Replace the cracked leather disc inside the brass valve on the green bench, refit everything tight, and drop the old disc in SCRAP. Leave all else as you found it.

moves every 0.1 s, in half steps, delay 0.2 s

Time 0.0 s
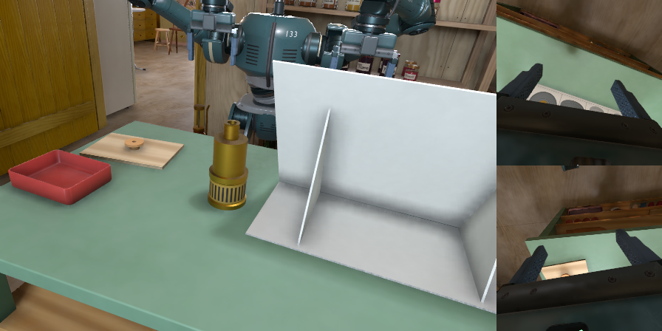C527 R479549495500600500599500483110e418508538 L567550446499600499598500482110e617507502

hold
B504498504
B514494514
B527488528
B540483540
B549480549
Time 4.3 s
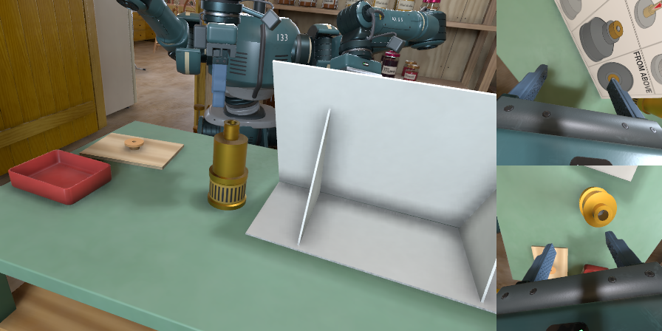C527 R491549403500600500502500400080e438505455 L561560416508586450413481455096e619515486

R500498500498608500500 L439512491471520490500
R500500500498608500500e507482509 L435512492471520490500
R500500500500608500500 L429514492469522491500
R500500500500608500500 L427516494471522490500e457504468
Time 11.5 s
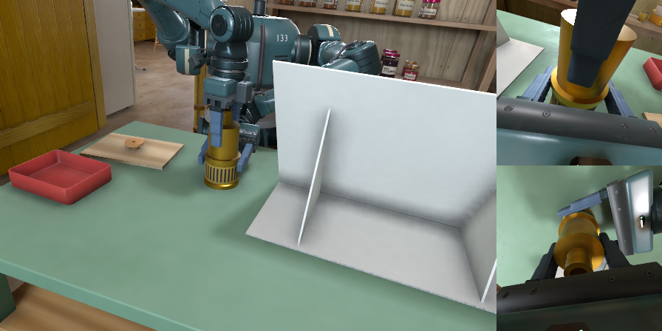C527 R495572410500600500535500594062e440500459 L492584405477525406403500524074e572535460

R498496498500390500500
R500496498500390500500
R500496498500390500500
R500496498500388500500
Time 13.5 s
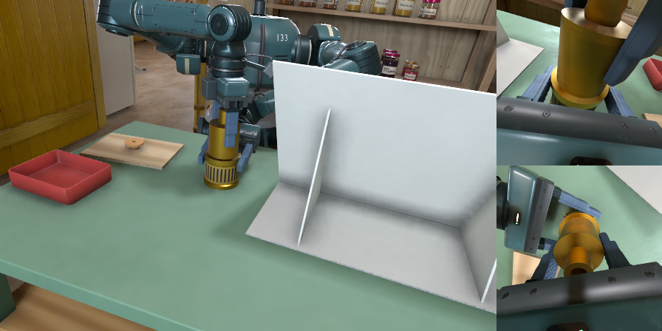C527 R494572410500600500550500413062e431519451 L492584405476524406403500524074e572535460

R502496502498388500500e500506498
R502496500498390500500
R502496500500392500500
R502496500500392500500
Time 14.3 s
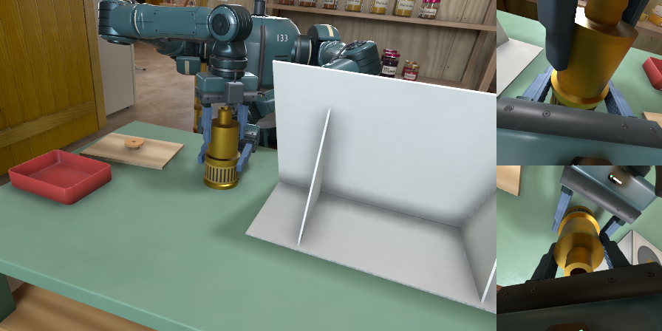C527 R494571410500600500586500551062e431524450 L492584405476524406403500525074e572535460

hold
R500502500500500500500
hold
hold
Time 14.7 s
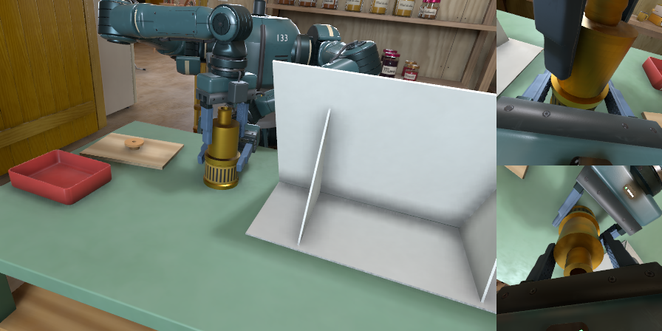C527 R495571410500600500577500564072e431524450 L492584405476524406403500525074e572535460

hold
hold
hold
R500500502
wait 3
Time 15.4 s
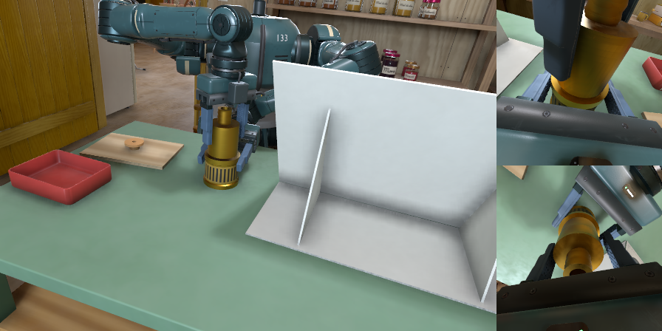C527 R495572410500600500577500564072e431524450 L492584405476524406403500525074e572535460

R498500500500546500500
R498500500500590500500
R500498500498610500500
R502498500498610500500e502484504
R500500500500610500500
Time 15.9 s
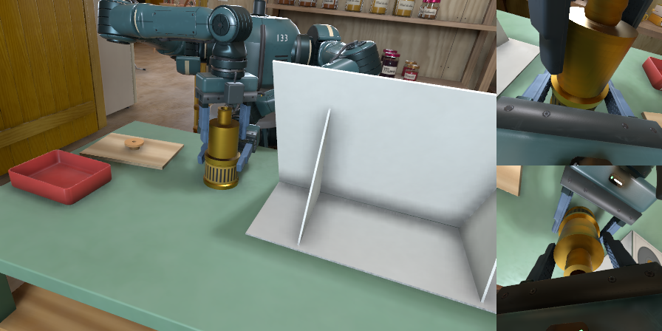C527 R494572411500600500593500536072e431524450 L492584405476524406403500525074e572535460

R500500500500610498500
R500500500500610498500
R500500500500610500500e502486504
R500500500500610500500
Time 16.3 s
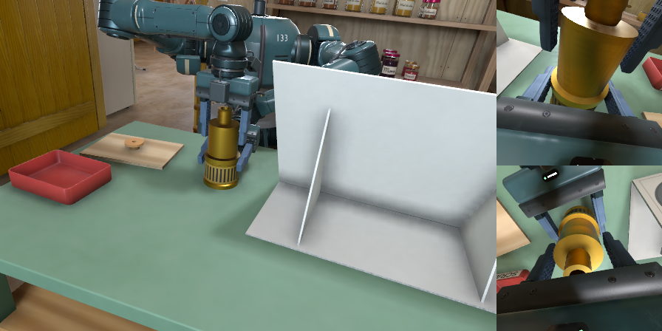C527 R494572410500600500590500456072e431521451 L492584405476524406403500525074e572535460

R500500500498612500500
R500500500498610500500
R500500500500612500500e503482506
R500500502500612500500
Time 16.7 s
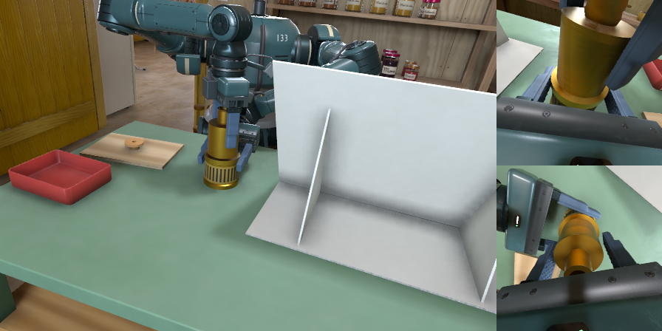C527 R494572410500600500530500405072e431519452 L492584405476524406403500525074e572535460

R500500502498610500500
R500500500498612500500
R500500500500610498500e504482506
R500500500500610498500
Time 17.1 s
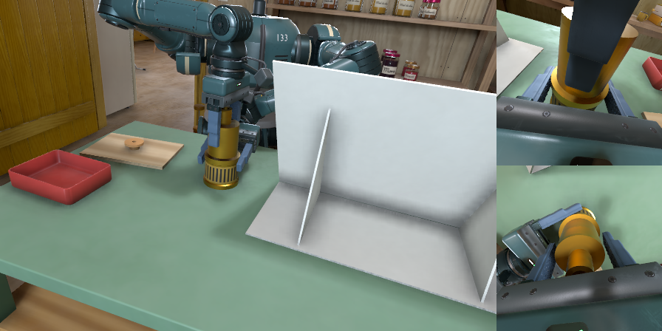C527 R494572411500600500450500413072e432515452 L492584405476524406403500525074e572535460

R500498500500612500500
R500500500500612500500
R500500500498610500500
R500500500498610500500e509476509
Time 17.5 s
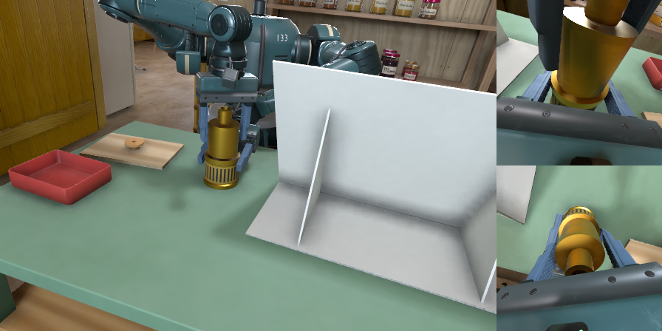C527 R494572411500600500403500477072e433512454 L492584405476524406403500525074e572535460

R500498500500610500500
R500498500500612500500
R500500500500610500500
R500500500500610500500
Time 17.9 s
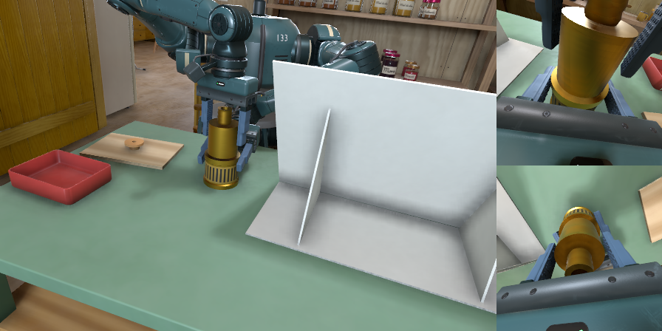C527 R494572411500600500417500556072e434507455 L492584405476524406403500525074e572535460

R500500500498610500500e513476511
R500500500498610500500
R500500500500604498500
R500500500500580498500
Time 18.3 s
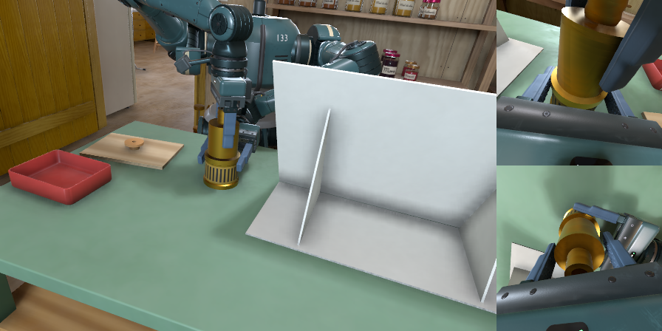C527 R494572411500600500485500599072e437503457 L492584405476524406403500525074e572535460

R500500500500550500500
R500500500500524500500
hold
hold
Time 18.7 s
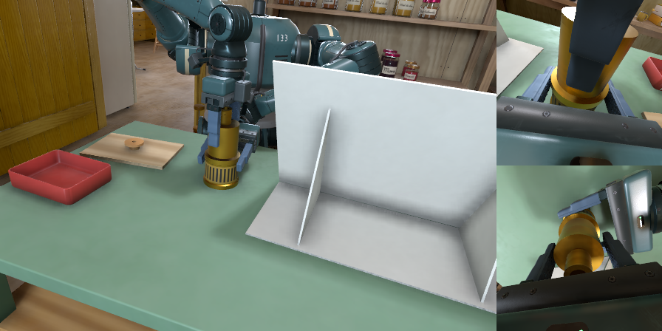C527 R494572411500600500543500590072e439500459 L492584405476524406403500525074e572535460

R500500500500498500481
hold
hold
hold
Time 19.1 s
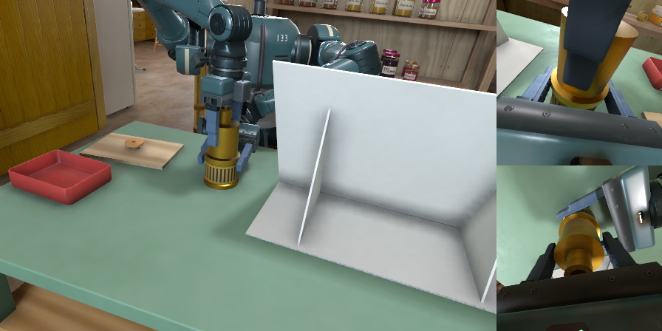C527 R494572411500600500546500589067e439500459 L492584405476524406403500525074e572535460

hold
hold
R500500502500454500500
R500500502500408500500
R500500500500390502500
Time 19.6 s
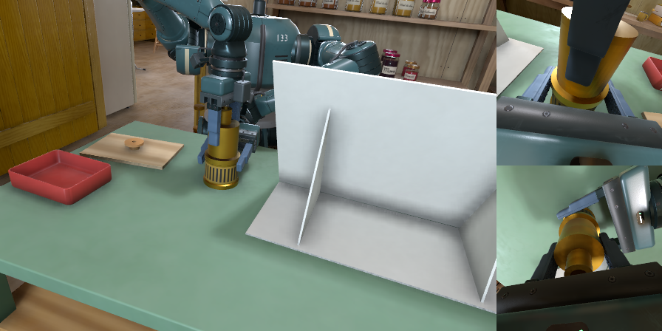C527 R494572411500600500543500590062e439500459 L492584405476524406403500525074e572535460

R500500500500392502500
R500500500500390502500e493516493
R500500500500390502500
R500500500500388502500
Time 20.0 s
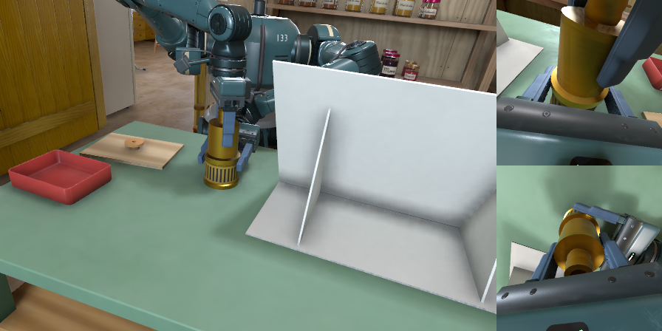C527 R494572411501600500465500594062e436505457 L492584405476524406403500525074e572535460

R500500500500388502500
R500500500500390502500
R500500500500390502500
R500500500500390502500
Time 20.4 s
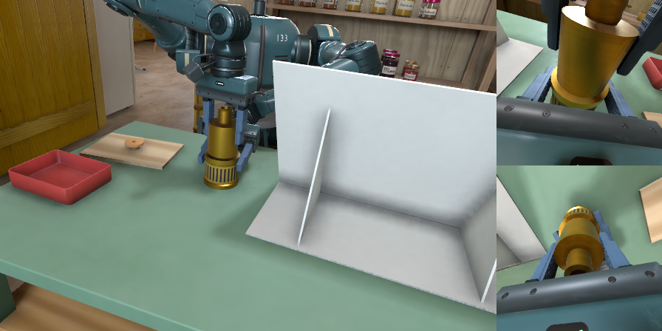C527 R494572411501600500407501537062e433509455 L492584405476524406403500525074e572535460

R500500498500390502500e499512494
R500500498500390502500
R500500500498390502500
R500500500498388502500
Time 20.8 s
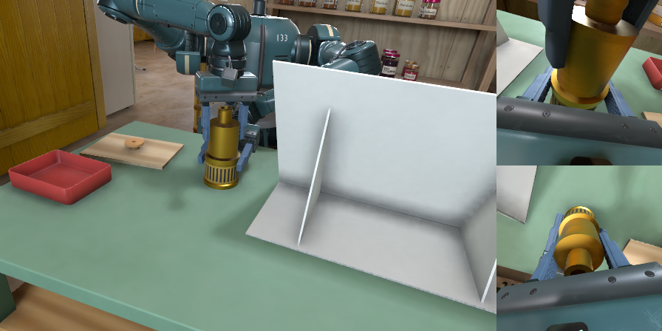C527 R494571411501600500409501458062e432513454 L492584405476524406403500525074e572535460

R500500500498388502500
R500500498498390502500e502508496
R500500500498390502500
R500500500498390502500
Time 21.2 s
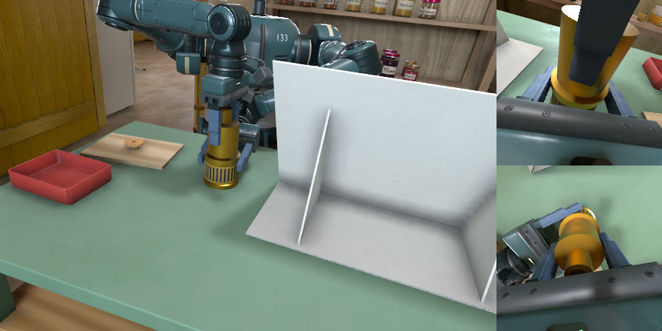C527 R494571411501600501470501405062e431516452 L492584405476524406403500525074e572535460

R500500500498390502500
R500500500498388500500
R500500500500388500500
R502500500500390500500e502506498
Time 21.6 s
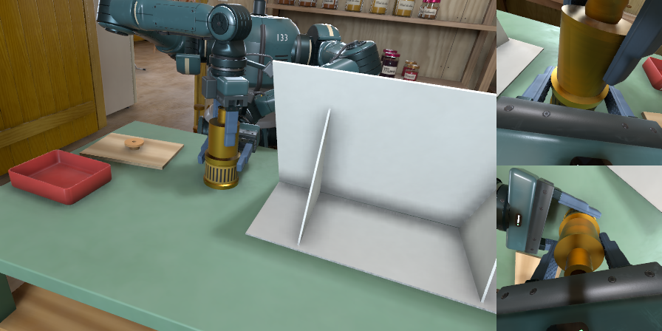C527 R494571411500600501549500413062e431519451 L492584405476524406403500525074e572535460

R502500500498390500500
R500500500500388500500
R500500500500390500500
R500500500500390500500
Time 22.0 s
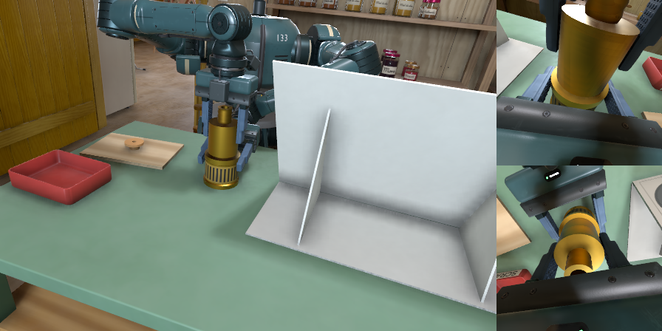C527 R494571411500600500597500477062e431521451 L492584405476524406403500525074e572535460

R500500500500394500500
R500500500500418500500
R500502500500450500510
R500502500500476500509
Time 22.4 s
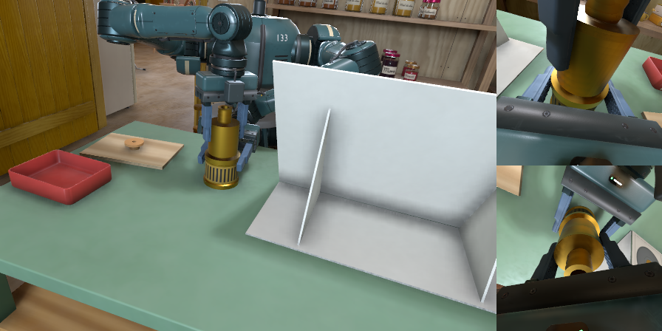C527 R494571411500600500585500552062e431524450 L492584405476524406403500525074e572535460

hold
hold
hold
hold
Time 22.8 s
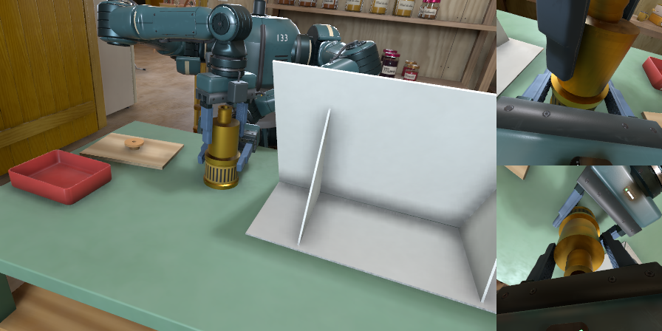C527 R494571411500600500576500565071e430525450 L492584405476524406403500525074e572535460

R500500500500546500500e498488504
R500498500500592500500
R500498500500608500500
R500500500500610500500
R500502500500610500500
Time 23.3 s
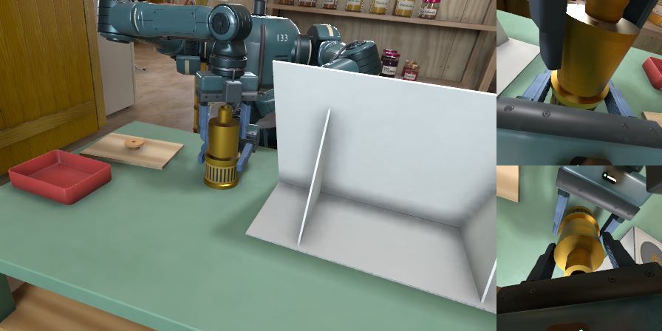C527 R494571411500600500596500527071e431523450 L492584405476524406403500525074e572535460

R500500500498610500500e502484504
R500500500498612500500
R500500500498610500500
R500500500500610498500
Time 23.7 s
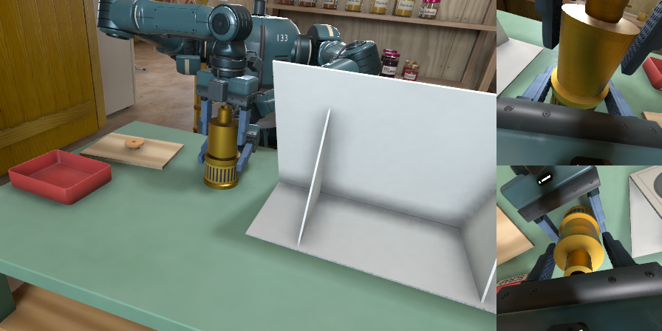C527 R494571411500600500585500448071e431521451 L492584405476524406403500525074e572535460

R500498500500610498500e499484506
R500500500500610500500
R502500500500610500500
R500500500498610500500
